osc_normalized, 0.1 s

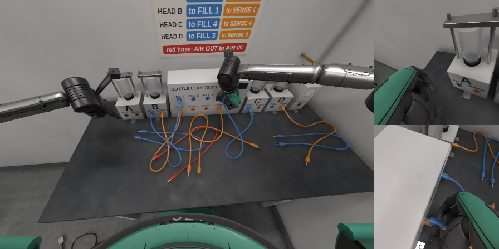R 559 -158 956, 35 33 -88, 3 -94 -34, 2, tips 19 34 106, 19 57 107, 7 46 62, -10 43 56, -22 42 51. L 462 293 978, 21 -16 -96, -58 -82 1, 14, tips 17 -27 107, 17 -67 108, 6 -44 74, -10 -40 66, -21 -39 59. Base. Head 0 47. Camera 108 0 1351, 63 0 -78, 0 -100 0

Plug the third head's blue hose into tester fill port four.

[0.012, 0.002, 0.000, 0.000, 0.000, 0.000, 0.99, 0.000, 0.000, 0.000, 0.000, 0.000, 0.000, 0.000, 0.000, 0.000, 0.000, 0.000, 0.000, 0.000, 0.000, 0.000, 0.000, 0.000, 0.000, 0.000, 0.000, 0.000, 0.71, 0.000, 0.000, 0.000, 0.000, 0.000, 0.000, 0.000, 0.000, 0.000, 0.000, 0.000, 0.000, 0.000, 0.000, 0.000, 0.000, 0.000, 0.000, 0.000, 0.000]
